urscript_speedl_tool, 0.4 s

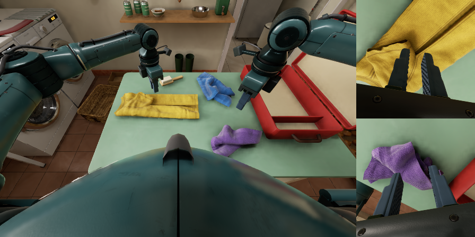R 214 321 297, -1 100 1, 67 0 74, 37. L -104 398 453, -2 100 1, 51 2 -86, 18. Base. Head 0 54. Camera 499, 0 81 58, 100 0 0

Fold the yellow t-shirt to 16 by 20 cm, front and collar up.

speedl(in_tool([-0.103, -0.047, -0.009, 0.01, -0.01, 0.65]), a=5) # right
rq_move(169) # right
speedl(in_tool([0.090, 0.105, -0.010, -0.02, 0.00, -0.70]), a=5) # left
rq_move(206) # left
set_base([0.000, 0.000, 0.000])
set_head([0.00, 0.00])
